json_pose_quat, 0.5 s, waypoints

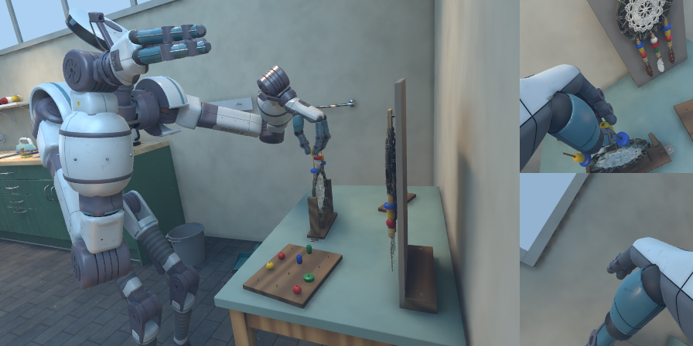R 739 -226 596, 73 68 3, 68 -72 -9, 119, tips 21 -14 152, 30 130 154, 6 130 155. L 698 253 294, 0 0 -100, -99 -17 0, 4, tips 22 -45 153, 33 -70 155, 9 -70 155. Base. Camera 1161 -660 501, -58 77 -25, 81 57 -13
{"right": {"position": [0.739, -0.226, 0.596], "rotation": [0.293, -0.658, -0.228, -0.655], "gripper": 0.119, "thumb": [0.021, -0.014, 0.152], "index": [0.030, 0.130, 0.154], "middle": [0.006, 0.130, 0.155]}, "left": {"position": [0.698, 0.253, 0.294], "rotation": [0.001, -0.764, 0.646, -0.002], "gripper": 0.004, "thumb": [0.022, -0.045, 0.153], "index": [0.033, -0.070, 0.155], "middle": [0.009, -0.070, 0.155]}, "base": [0.000, 0.000, 0.000]}

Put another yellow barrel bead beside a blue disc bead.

{"left": {"position": [0.697, 0.252, 0.281], "gripper": 0.000, "thumb": [0.022, -0.054, 0.151], "index": [0.032, -0.067, 0.153], "middle": [0.009, -0.065, 0.152]}}
